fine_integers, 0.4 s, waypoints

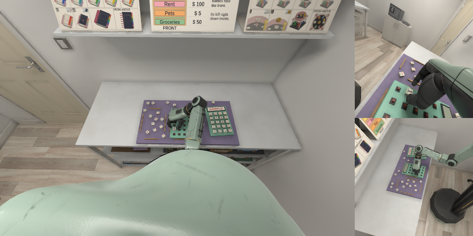R 517 182 917, -15 6 -99, -19 98 8, 16, tips 19 32 149, 20 80 150, 8 54 78, -14 50 69. Base. Camera 96 21 1754, 50 16 -85, 31 -95 0
51695,18184,91669,3029,-29784,-1064,1589,1922,3182,14876,2027,7986,14995,830,5378,7782,-1373,5045,6898,0,0,0

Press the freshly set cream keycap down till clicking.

50570,20428,91352,3039,-29760,-1055,1873,1933,2951,14875,2001,8207,14999,833,5206,8832,-1370,4878,7891,0,0,0
